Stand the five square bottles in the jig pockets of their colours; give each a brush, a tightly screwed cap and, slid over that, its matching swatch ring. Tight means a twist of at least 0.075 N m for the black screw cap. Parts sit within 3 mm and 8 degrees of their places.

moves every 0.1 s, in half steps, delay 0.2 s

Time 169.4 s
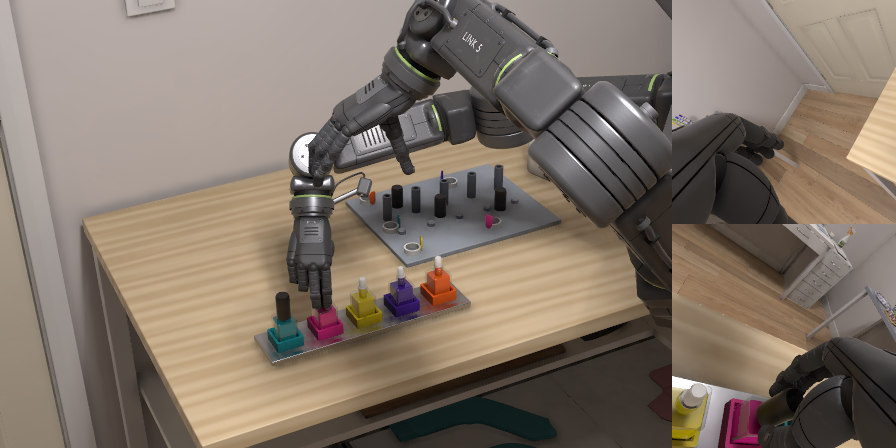C531 R487733588500600499497499400020t512523605i520555606m505555606r491534556l482532550e556677623 L503648525500600500600500502081t513510603i518411604m503410605r489410602l476412586e554609454

Rt501505499i499496499m500498499
Rt501511497i499494498m500496498r500500498l500501499
Rt502517495i498491497m500494497l501500498
Rm500494497r500500497
R503500501501510502500t502516495i498490497m499493497l501501498
R504500502501550502500r500500498l501500498
R504500502503594501500r500500498
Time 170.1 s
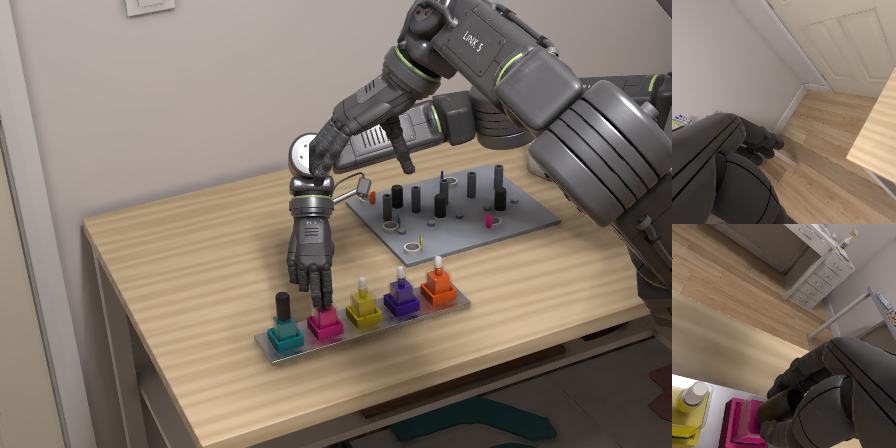C531 R486733588500600500497500400014t512526605i520552606m506551605r491534554l482533548e556677622 L503648525500600500600500502081t513510603i518411604m503410605r489410602l476412586e554609454

R505500504501626502500r500500498l500500498e550452601
R505500501498638501500e535410570 Le498500504
R506500499495628503500i498489496r500500498l500500498
R507500500495612503500
R509502499497602502500e496426486
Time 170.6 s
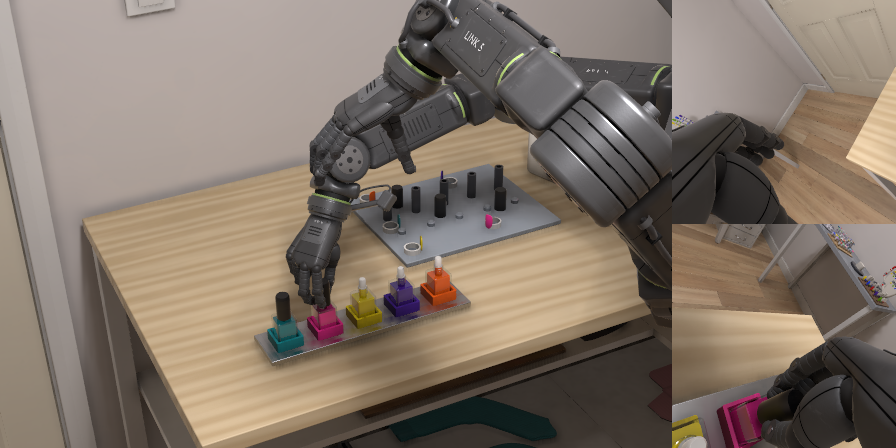C531 R486733589501600503442503419013t512526604i520553606m504550605r492534551l482533545e563670636 L503648525500600500600500502081t513510603i518411604m503410605r489410602l476412586e554609454

R507502500496610500500r500501498l500501499e491480485
R504500500497624502500
R501500502498636504500
R500500500500644504500e460520433
R500500500502648503500e453516411
